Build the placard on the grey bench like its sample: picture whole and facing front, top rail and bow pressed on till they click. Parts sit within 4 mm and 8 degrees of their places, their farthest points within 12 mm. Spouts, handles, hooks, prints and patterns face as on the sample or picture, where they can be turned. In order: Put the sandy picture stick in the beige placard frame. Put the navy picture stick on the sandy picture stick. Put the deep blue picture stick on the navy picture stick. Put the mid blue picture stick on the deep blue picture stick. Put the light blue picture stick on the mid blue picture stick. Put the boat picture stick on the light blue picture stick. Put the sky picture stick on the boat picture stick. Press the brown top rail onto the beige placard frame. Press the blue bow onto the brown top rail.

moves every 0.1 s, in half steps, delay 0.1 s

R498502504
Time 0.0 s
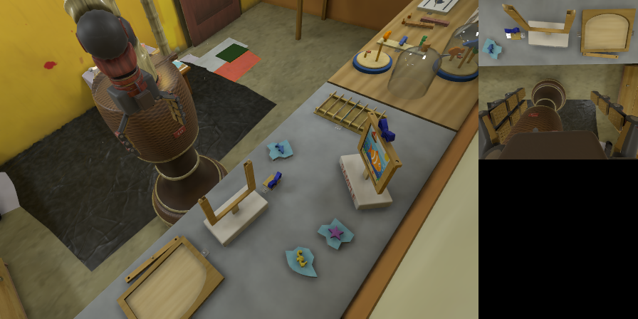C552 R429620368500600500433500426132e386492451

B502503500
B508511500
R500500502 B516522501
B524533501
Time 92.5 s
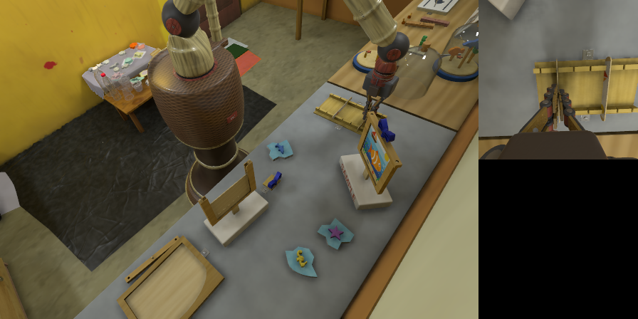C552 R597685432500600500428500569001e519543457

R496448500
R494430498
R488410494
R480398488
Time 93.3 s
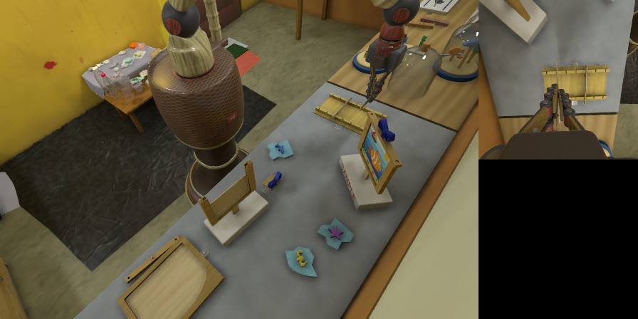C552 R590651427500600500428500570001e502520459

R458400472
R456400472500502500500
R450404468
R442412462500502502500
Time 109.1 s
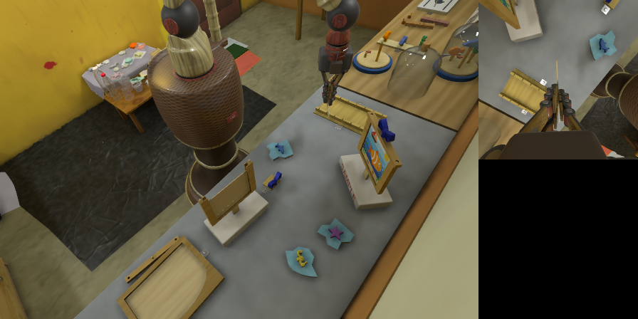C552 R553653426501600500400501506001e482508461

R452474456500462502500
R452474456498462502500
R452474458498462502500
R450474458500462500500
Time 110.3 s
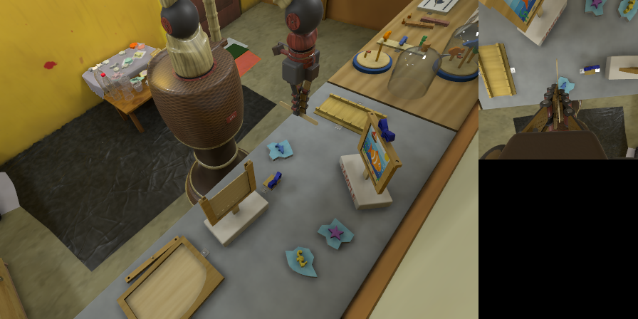C552 R523636397501600500431501428001e460499457

R450476456498462502500
R452474456498462502500
R452476456500462500500
R450478456500462500500
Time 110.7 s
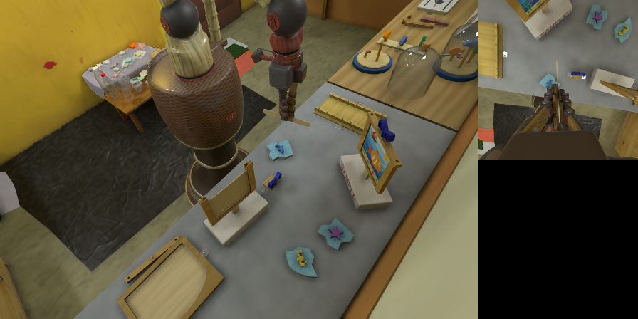C552 R512631387501600500455501411001e455497456

R448482456500462502500
R450482454498462502500
R450486454498462500500
R448490454500462500500
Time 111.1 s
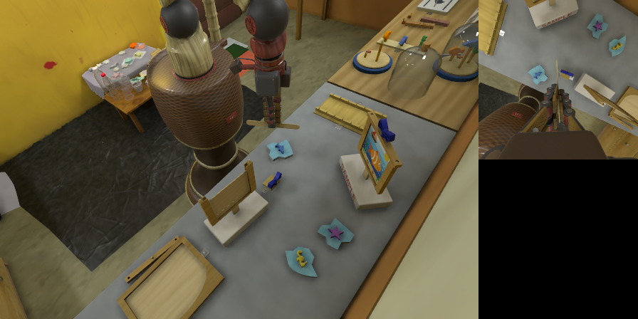C552 R502627377501600500482500402001e451497453

R448492454500462502500
R448494454498462502500
R450498454498462500500
R450500456498462500500
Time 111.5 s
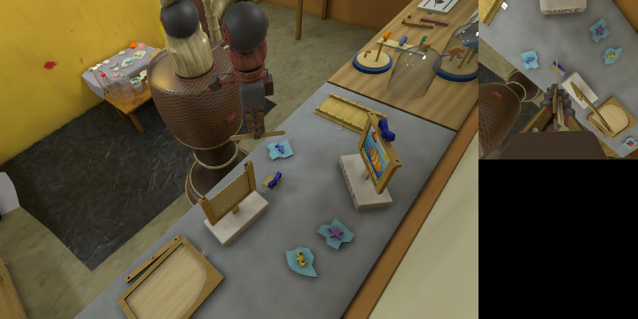C552 R491626367500600500511500401001e448498449

R448498456500462500500
R448498454500462500500
R450500454498462500500
R450502456498462502500
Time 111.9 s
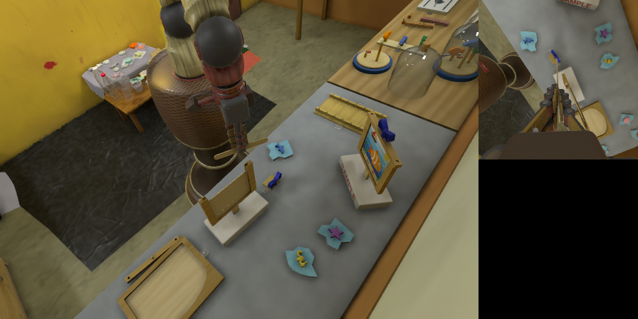C552 R480626356501600501539500408001e446499443

R450500456498462502500
R452502458498464500500
R462502468500472500500
R472502478500480502500
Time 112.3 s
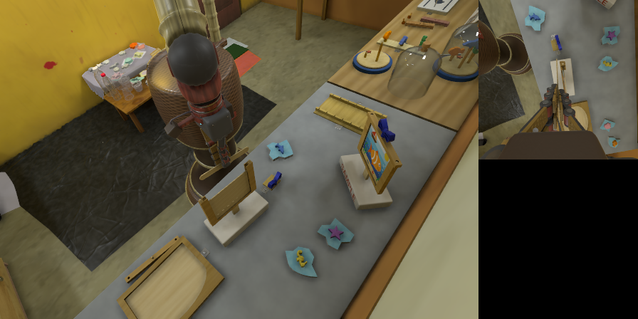C552 R470627347501600501561500421001e443501437

R482498488498486502500
R490498496498492500500
hold
hold
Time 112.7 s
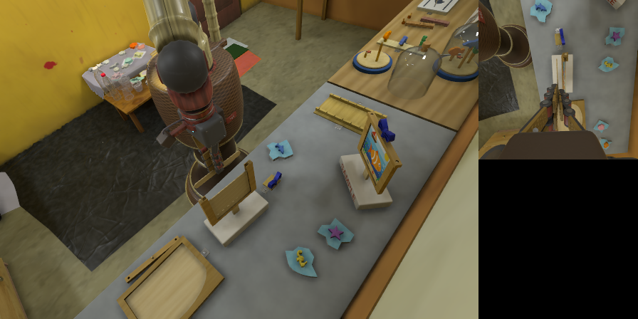C552 R467627345500600500566500425001e443502436

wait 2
R500500504
R500500506
hold
R500498506
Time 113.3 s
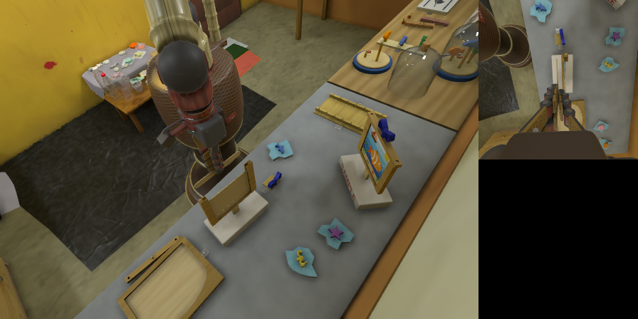C552 R467627345500600500566500425001e443502436

hold
hold
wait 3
R504502496
R510506490
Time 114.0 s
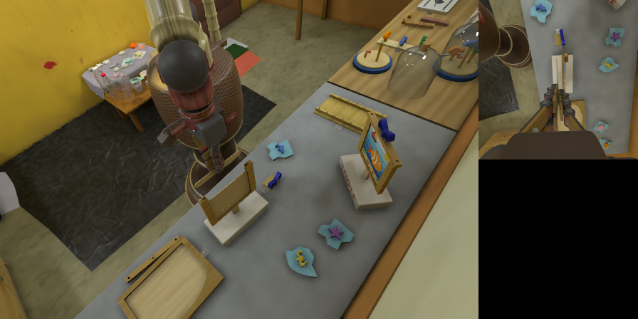C552 R468627345500600500566500425001e443502435

R516512484
R516518484
R510526492
R502528498
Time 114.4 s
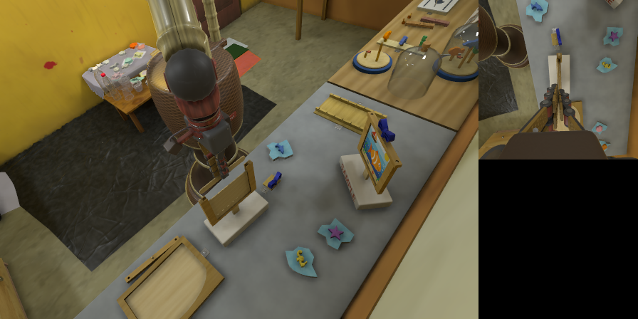C552 R471631341500600501566501425001e445505431

R498528502
R498528504
R500526504
R500522504
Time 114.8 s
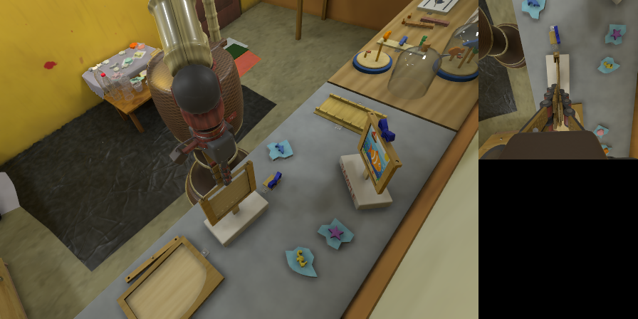C552 R471637341500600500566500425001e446507428

R498514502
R498506502
hold
hold
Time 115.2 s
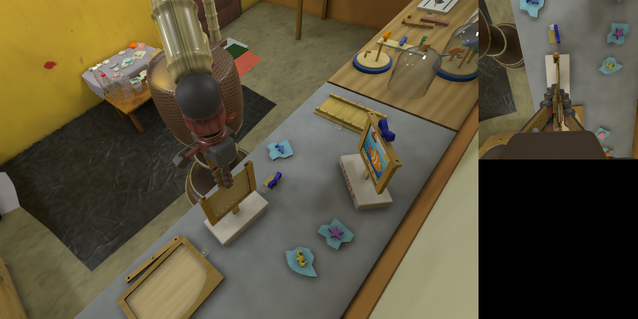C552 R471640341500600500566500425001e446508427

R498504504500500500512
hold
hold
hold
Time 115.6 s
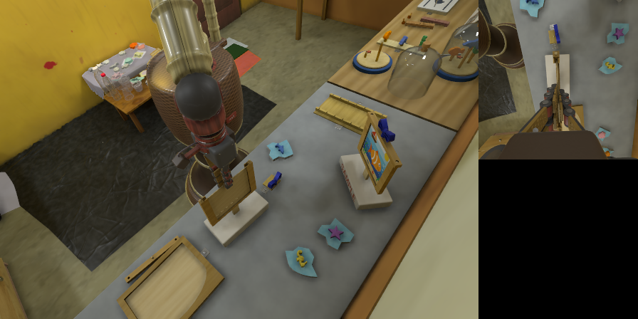C552 R471640341500600500566500425001e446508427

hold
hold
hold
hold
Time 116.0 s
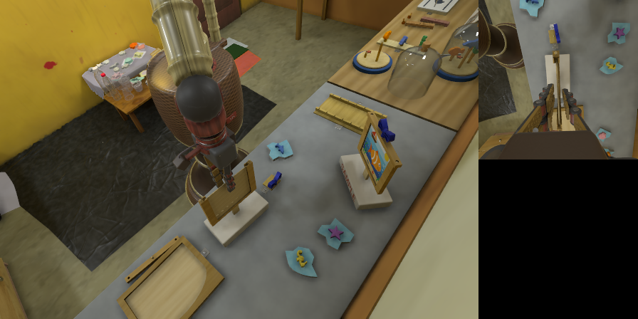C552 R471640341500600500566500425018e446508427

hold
R500498502
hold
hold
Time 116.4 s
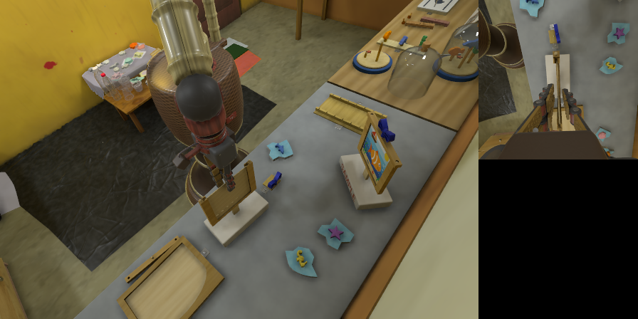C552 R471640341500600500566500425018e446508427

hold
R498486504
R496472502
R488452498
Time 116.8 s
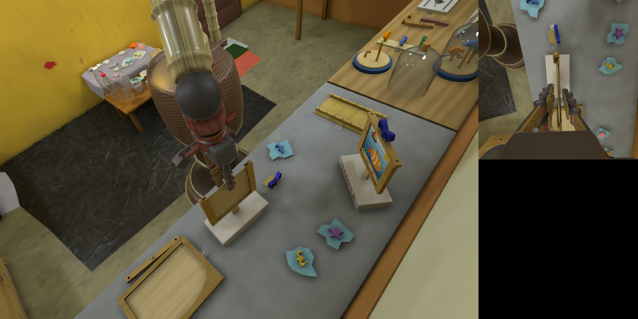C552 R471638341500600500566500425018e446507428

R474442490500500500522
R452448478
R432466466
R414488458
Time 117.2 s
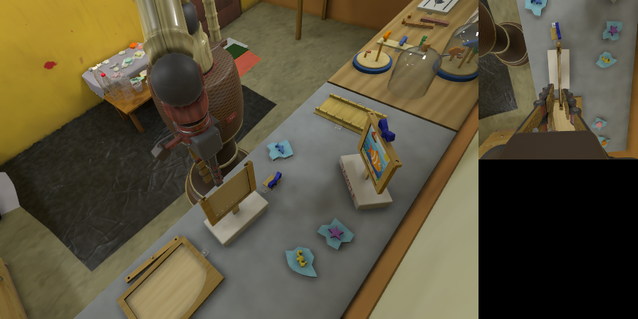C552 R461627336500600500566500425020e441505429

R406498452
R404506452
R406510454
R410524458
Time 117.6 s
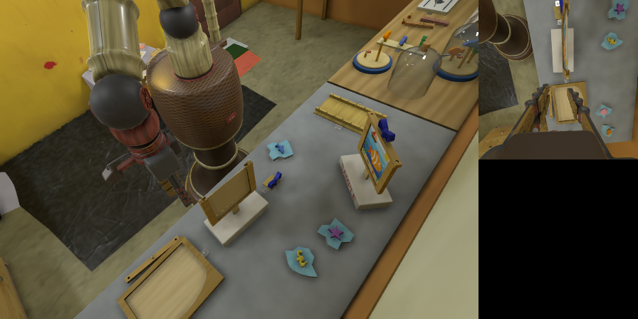C552 R441628325501600501566500425040e433509421

R414538458498502502500
R418552460
R424564462
R430572466
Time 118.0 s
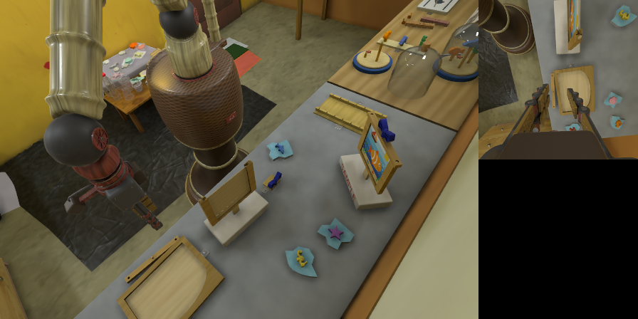C552 R423639316500600501565500424040e425518411

R434576470
R436578470
R436580468
R436578468
